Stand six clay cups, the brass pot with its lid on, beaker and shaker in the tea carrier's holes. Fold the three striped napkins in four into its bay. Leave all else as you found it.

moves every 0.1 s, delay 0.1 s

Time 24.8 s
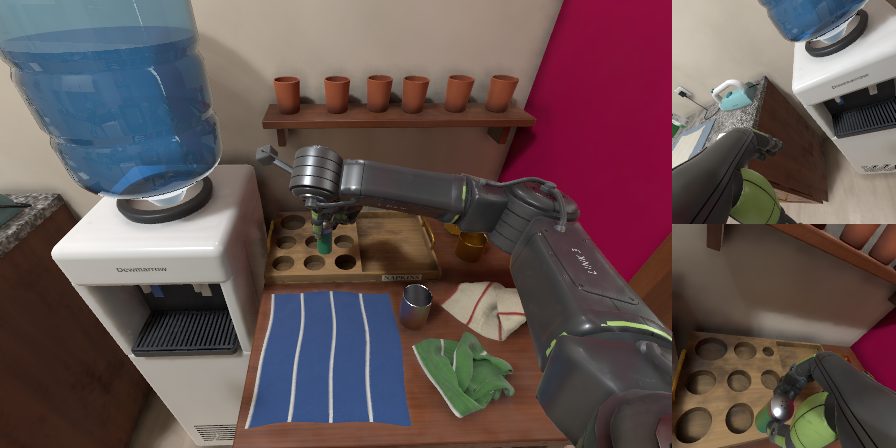C538 R495601376482598511550499586025t515525624i524565625m506565625r490543556l478542551e565565338 L390575288500600501547501412096t515512623i521394624m504394625r487393622l472396602e372570209 E472538

B501500514
hold
hold
hold
hold
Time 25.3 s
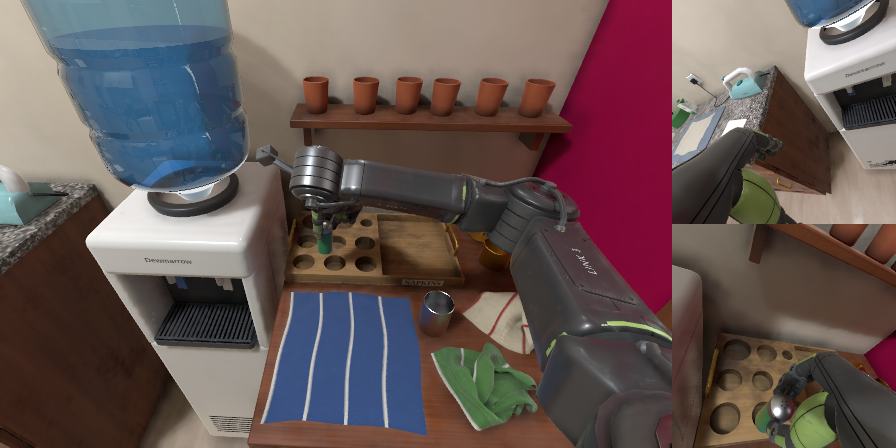C538 R495601376482598511550499586025t515525624i524565625m506565625r490543556l478542551e566565337 L390575288500600501547501412096t515512623i521394624m504394625r487393622l472396602e371570211 E472538

R503500504
R506501508
R511502515500499500500
R515502522500498500500
R519504529500498500500
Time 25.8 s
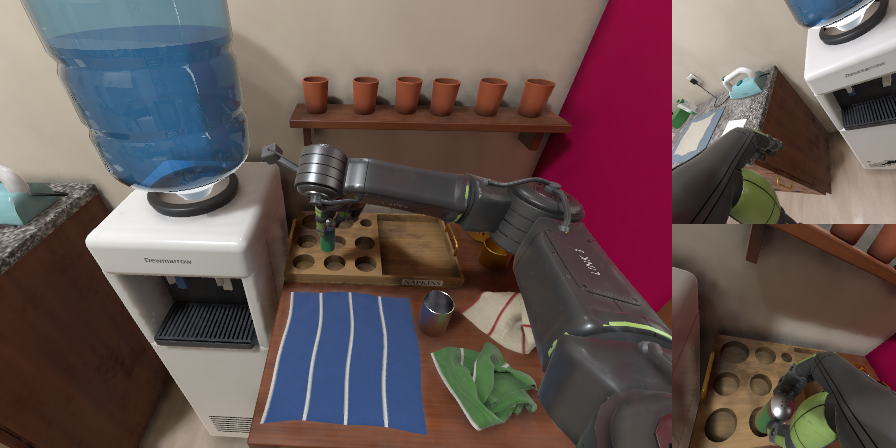C538 R498602381482598511549499587025t515525624i524565625m506565625r490543556l478542551e569565337 L390575288500600501547501412096t515512623i521394624m504394625r487393622l472396602e371570211 E472538

R521505533500498500500
R522505534500498500500
R522505534500498500500
R521505533501498501500
R520505532501498501500
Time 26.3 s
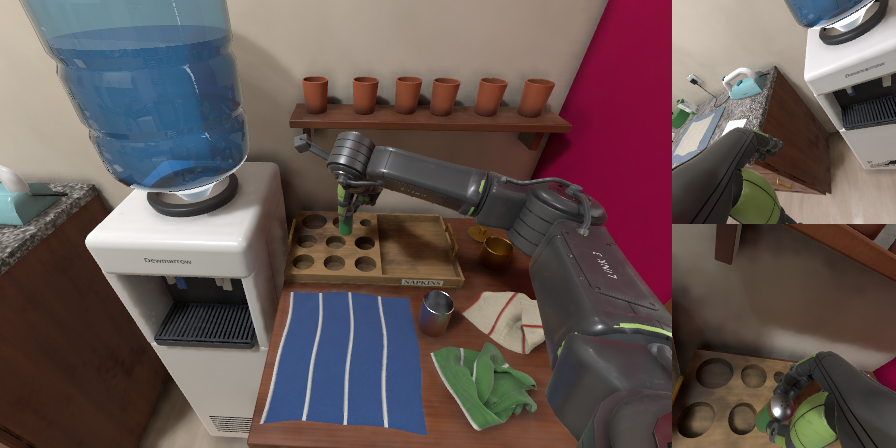C538 R508605399482598509546500589025t515525624i524565625m506565625r490543556l478542551e574565335 L390575288500600501547501412096t515512623i521394624m504394625r487393622l472396602e371570211 E472538

R519506530
R518507527500499500500
R515508522
R513509518
R511509514501500500500
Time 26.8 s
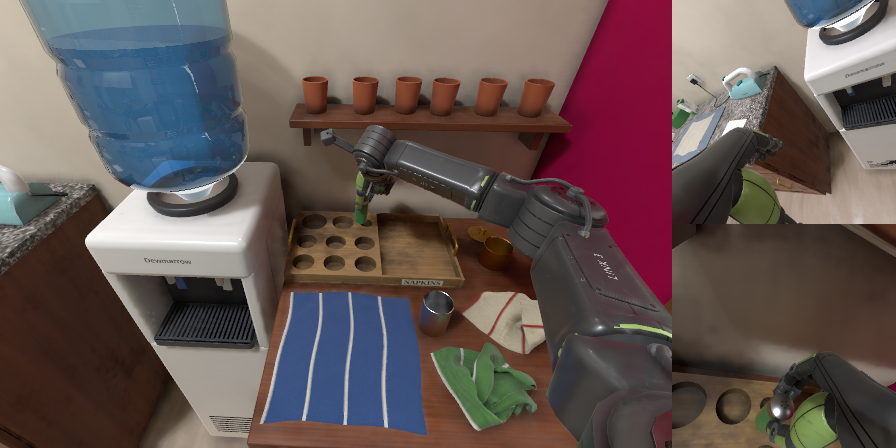C538 R517610414481598508544501590025t515525624i524565625m506565625r490543556l478542551e573566335 L390575288500600501547501412096t515512623i521394624m504394625r487393622l472396602e371570210 E472538

R509507511
R506505507
R504503504
hold
hold
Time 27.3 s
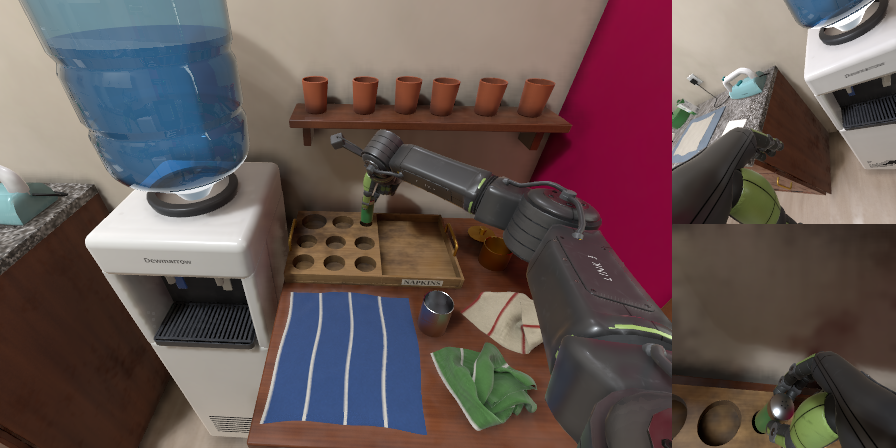C538 R521614419481598509544500590025t515525624i524565625m506565625r490543556l478542551e572567335 L390575288500600501547501412096t515512623i521394624m504394625r487393622l472396602e371570210 E472538

R500498499
hold
hold
hold
R500498499
R499498499
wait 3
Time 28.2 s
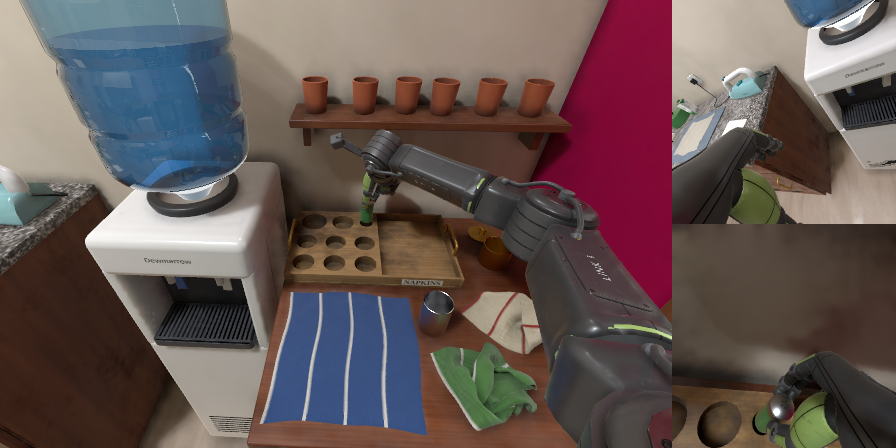C538 R521613419481598509544500590025t515525624i524565625m506565625r490543556l478542551e572567335 L390575288500600501547501412096t515512623i521394624m504394625r487393622l472396602e371570210 E472538

hold
R501500498
R500502497
R500503497
R500503498
R501504499
R500505499
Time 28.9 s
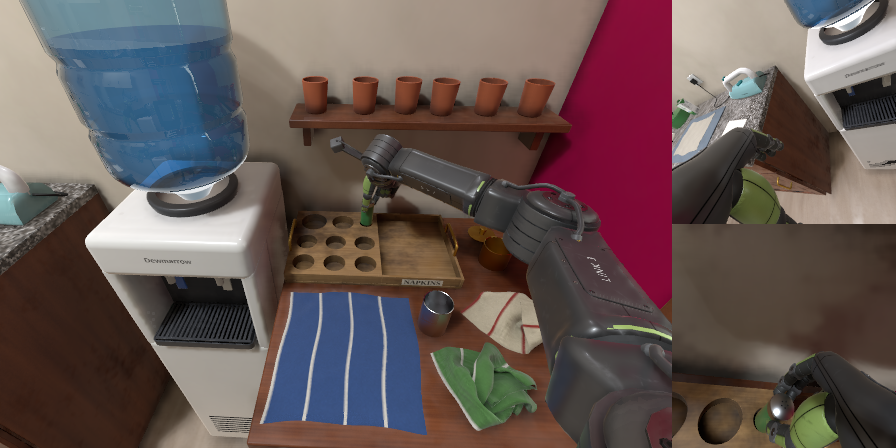C538 R521616418481598509544500590025t515525624i524565625m506565625r490543556l478542551e572568335 L390575288500600501547501412096t515512623i521394624m504394625r487393622l472396602e371570210 E472538

R500504499
R500505499
R500499499
hold
R501499499t500517495r500501500
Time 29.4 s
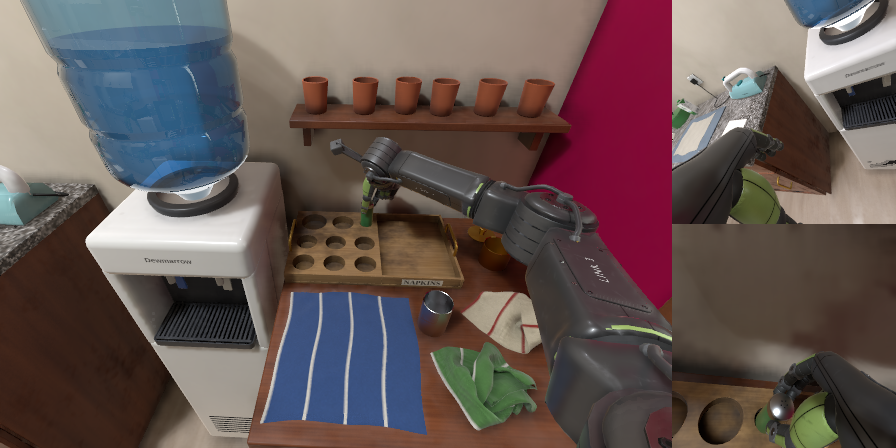C538 R520616419481598509544500590025t515525624i524565625m506565625r490543556l478542551e572568335 L390575288500600501547501412096t515512623i521394624m504394625r487393622l472396602e371570211 E472538

hold
hold
hold
hold
hold
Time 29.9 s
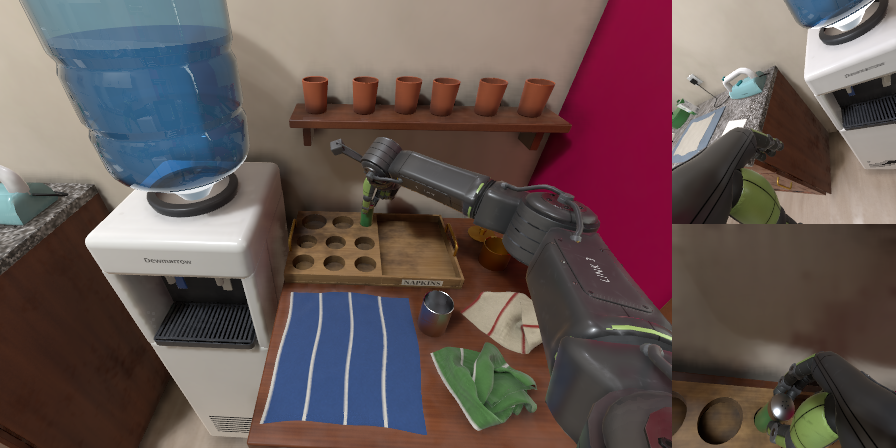C538 R521616418481598509544500590025t514525624i524565625m506565625r490543556l478542551e572568335 L390575288500600501547501412096t515512623i521394624m504394625r487393622l472396602e371570211 E472538

R500501500
R500503500
R501504499
R501504499
R501504499
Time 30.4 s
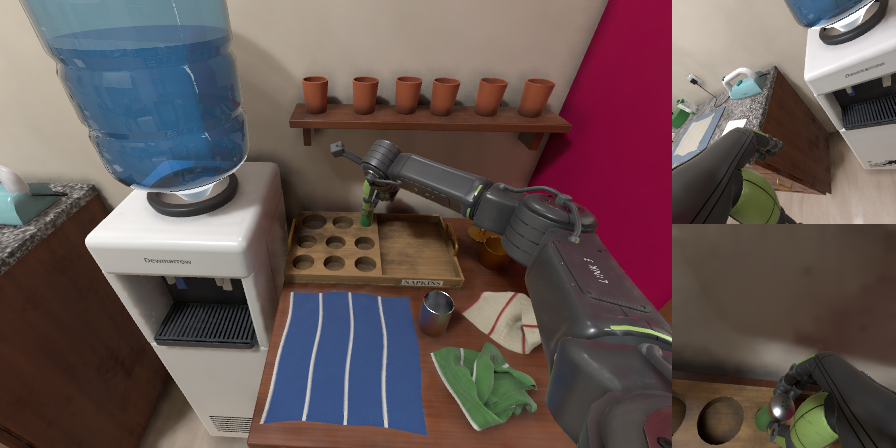C538 R521619419481598509544500590025t514525624i524565625m506565625r490543556l478542551e572569335 L390575288500600501547501412096t515512623i521394624m504394625r487393622l472396602e371570210 E472538

R500504499
R500504499
R500504499
R500504499
R500504499
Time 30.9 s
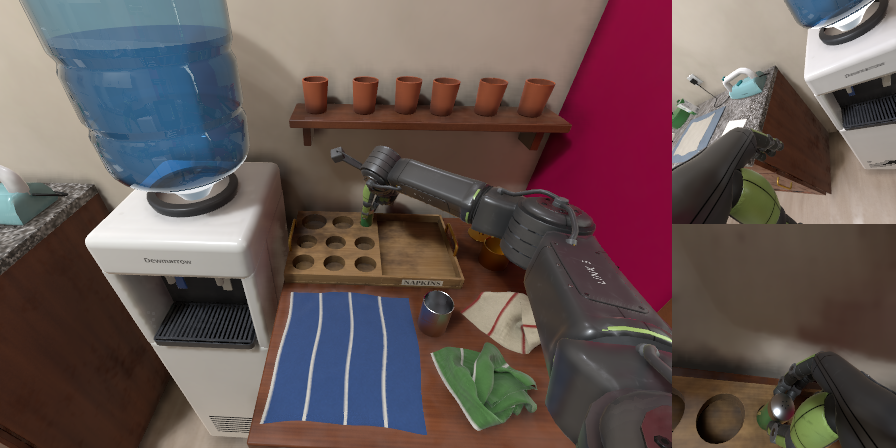C538 R521622419481598509544500590025t514525624i524565625m506565625r490543556l478542551e572570335 L390575288500600501547501412096t515512623i521394624m504394625r487393622l472396602e371570210 E472538

R500504499t502517496
R500504499
R501503498
R501498499
hold
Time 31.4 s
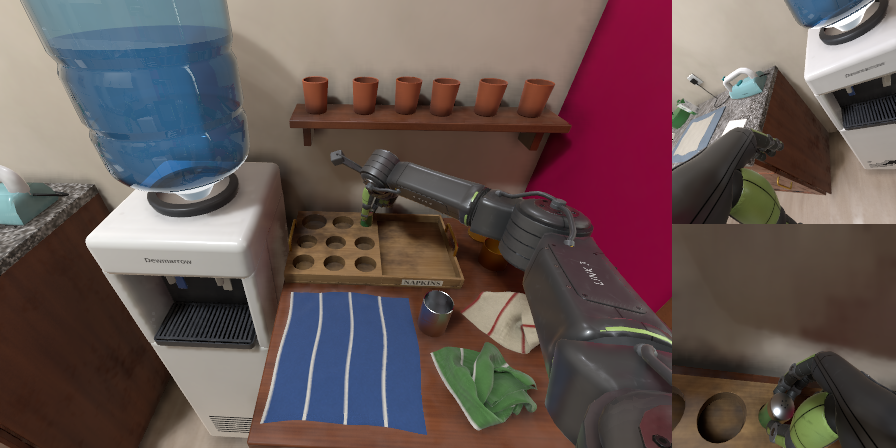C538 R521622419481598509544500590025t515525624i524565625m506565625r490543556l478542551e572571335 L390575288500600501547501412096t515512623i521394624m504394625r487393622l472396602e371570211 E472538

R500499499
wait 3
Rt501510498i499495499m500495499
Rt500502500i500499500m500499500
Rt500498500i500502500m500502500
Rt500496500i500504500m500504500
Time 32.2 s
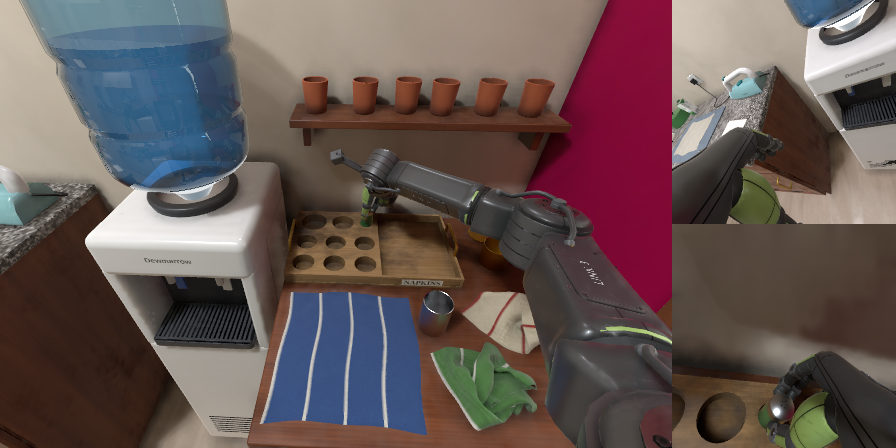C538 R521622419481598509544500590027t515524625i524566626m506566626r490543556l478542551e572570335 L390575288500600501547501412096t515512623i521394624m504394625r487393622l472396602e371570210 E472538

Rt500493500i500509500m500509500r500499501l500499501
Rt500491500i500511500m500511500r500499502
Rt500495500i500507500m500508500r500498506l501498505
Rr500499504l501499504
Rr500499506
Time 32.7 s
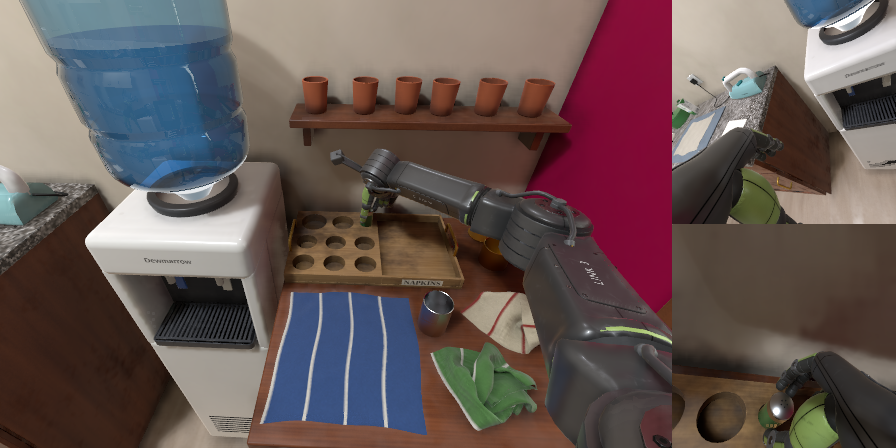C538 R521622419481598509544500590047t515516624i524577626m506578626r490541560l478540554e571570335 L390575288500600501547501412096t515512623i521394624m504394625r487393622l472396602e371570210 E472538

Rr500499505l500500502
hold
Rl500500502
Rr500500501
Rl501500502
hold
R501498499
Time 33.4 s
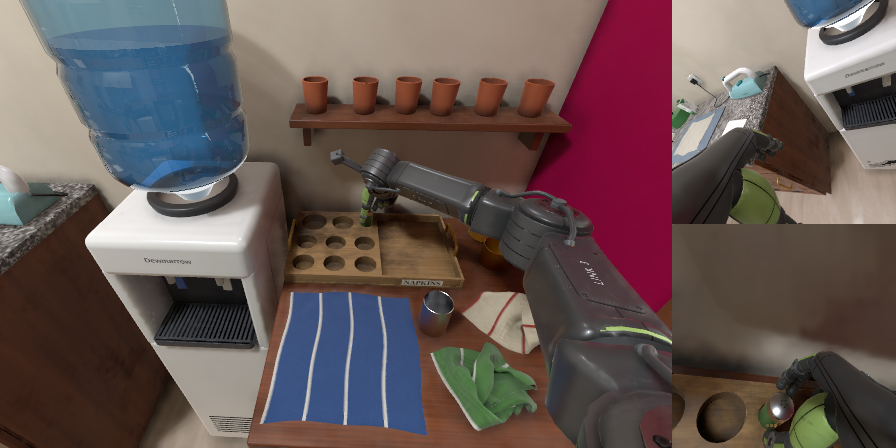C538 R521622419481598509544500590047t515516624i524577626m506578626r490540566l479539559e572570335 L390575288500600501547501412096t515512623i521394624m504394625r487393622l472396602e371570210 E472538

R501496498l500500501
R501492498t500499500i500502500m500501500
R501487498
R502483496t500497500i500503500m500503500
R506482494500502500500
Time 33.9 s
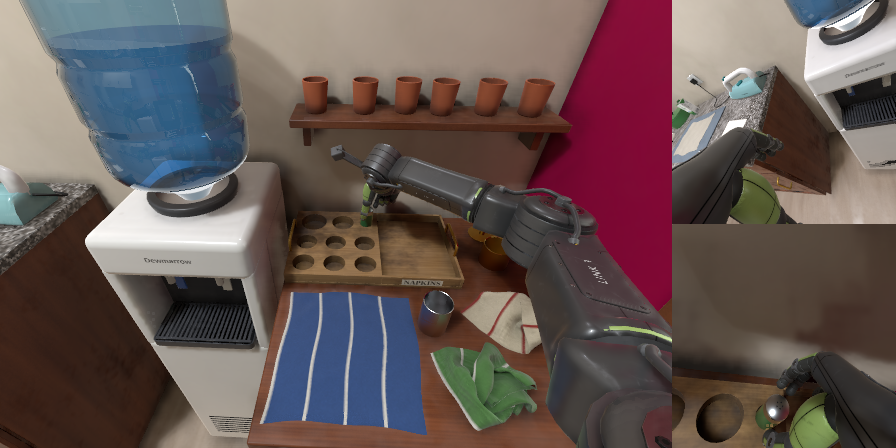C538 R521618418481598509544500590050t515515624i524579626m506579626r490540566l478539559e573569334 L390575288500600501547501412096t515512623i521394624m504394625r487393622l472396602e371570210 E472538

R512483490500504500500t500496500i500504500m500504500
R518486485501506501500
R523489482501508501500t500495500i500504500m500504500
R527493480501509501500i500503500
R529494478501509502500t500495500i500505500m500505500
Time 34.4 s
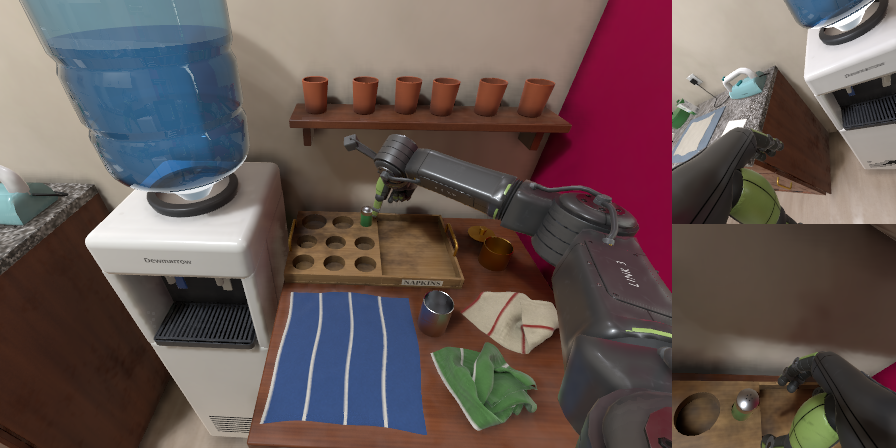C538 R531611411481597513555499584061t515509624i524585626m506585626r490540566l478539559e583566330 L390574288500600501547501412096t515512623i521394624m504394625r487393622l472396602e371570211 E472538

R530495477500510502500
R528494478500510501500t500496500i500504500m500504500
R525495481500508501500
R520496485500506501500t501497500i500502500m500502500
R514497489500505501500
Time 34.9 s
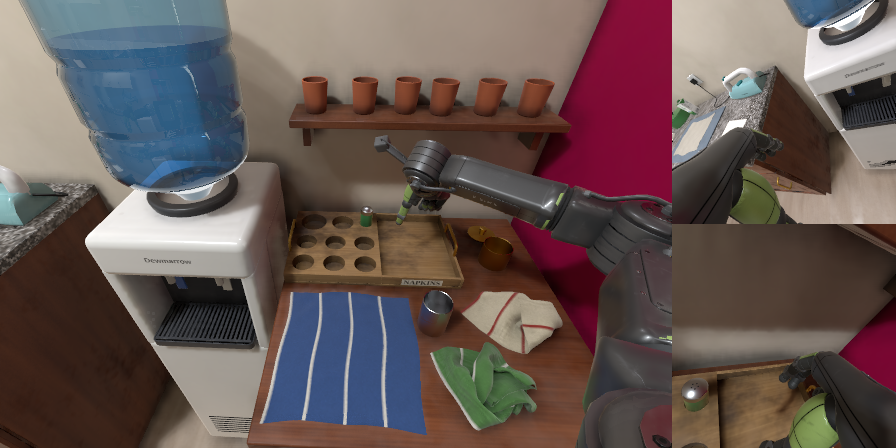C538 R545609401481597517567500574071t515504624i524590626m506590626r490540566l478539560e596564323 L390574288500600501547501412096t515512623i521394624m504394625r487393622l472396602e371570211 E472538

R508497493500503500500t500499500
R504498497
R501498499
hold
hold
B501502500
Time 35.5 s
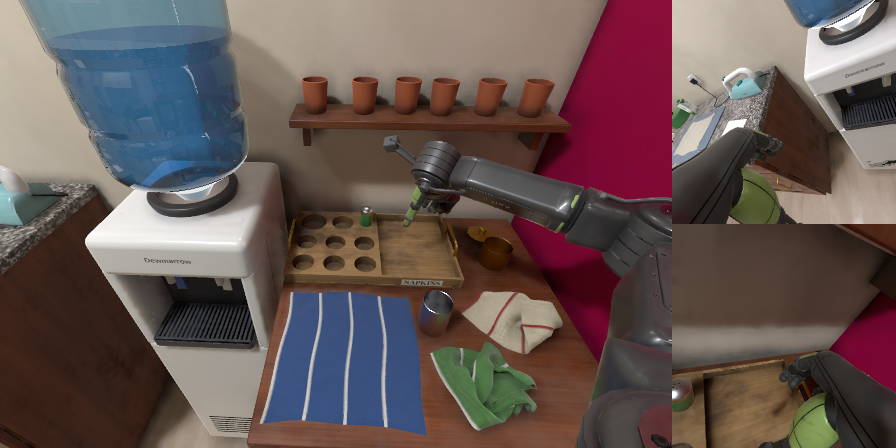C538 R547609399482597518569500572073t515503624i524590626m506590625r490540566l478539560e597564321 L390575288500600501547501412096t515512623i521394624m504394625r487393622l472396602e371570211 E472538

B506511500
B513522500
B515527500
B512521500
hold
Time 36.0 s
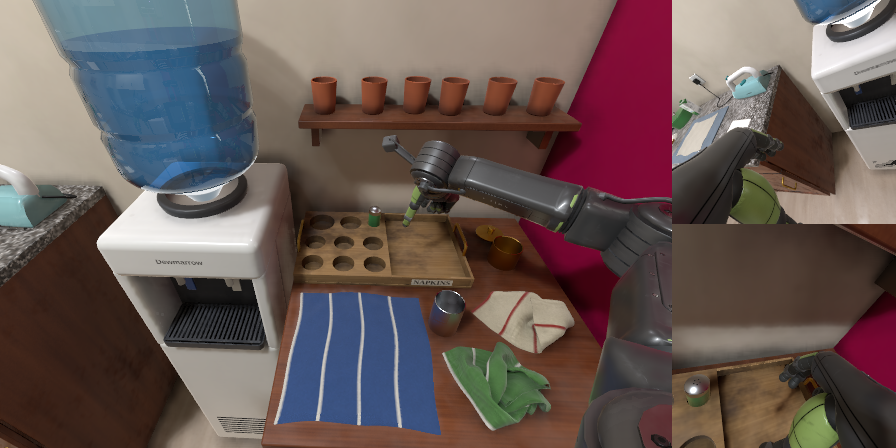C538 R547608399482597518569500572073t515503624i524590626m506590625r490540566l478539560e596564321 L389575288500600501547501412096t515512623i521394624m504394625r487393622l472396602e370570210 E472538

hold
hold
hold
hold
hold
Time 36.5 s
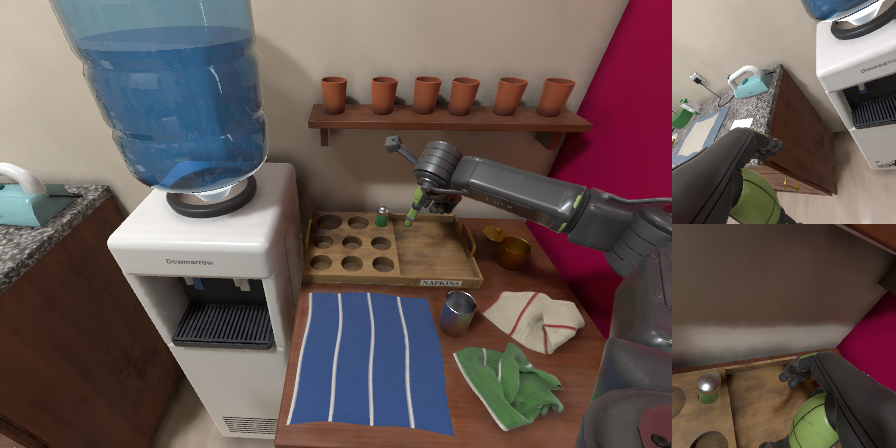C538 R547609399481597518569500572073t515503624i524590626m506590625r490540566l478539560e596564321 L390574288499600501547501412096t515512623i521394624m504394625r487393622l472396602e370570211 E472538

hold
hold
hold
hold
R505499498500501500500m500501500
